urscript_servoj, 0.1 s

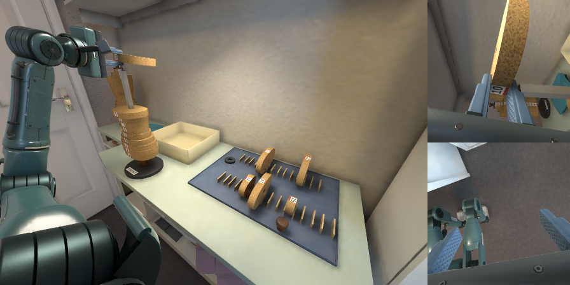R joints 0 106 30 121 -60 106 -141, 300 -358 222, 0 0 -100, 0 -100 0, 110. L joints 150 106 -83 104 61 -72 -88, 312 665 454, 87 49 -4, -10 10 -99, 21. Torso joints 249. Base. Head 42 26. Camera 98 62 429, 67 60 -44, 67 -74 0
servoj([0.0025, 1.8486, 0.5154, 2.1037, -1.0512, 1.8461, -2.4614]) # right
rq_move(0) # right
servoj([2.6259, 1.8513, -1.4537, 1.8186, 1.0672, -1.2499, -1.5286]) # left
rq_move(206) # left
set_torso([0.249])
set_base([0.000, 0.000, 0.0000])
set_head([0.7338, 0.4531])

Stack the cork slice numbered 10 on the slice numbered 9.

servoj([2.6294, 1.8828, -1.4093, 1.7913, 1.0247, -1.2463, -1.4815]) # left
rq_move(217) # left
set_head([0.7320, 0.4537])
